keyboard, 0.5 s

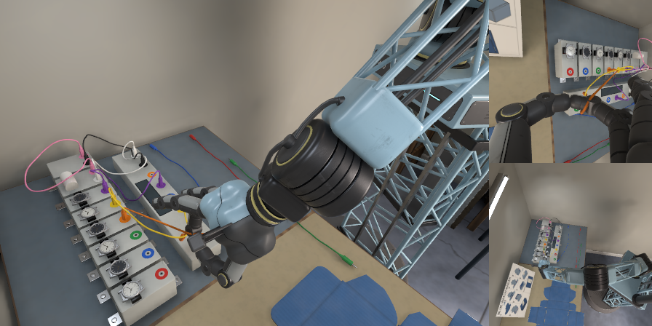R -40 422 296, -51 84 18, -51 -47 73, 0, tips 0 -11 157, 30 100 174, 0 7 160, -30 101 173. Base. Camera 612, 6 61 79, 100 -9 0

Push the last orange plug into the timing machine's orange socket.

> d37 r45 w53 k1 e11 l9 index 0 -2 1 ring 0 -1 0
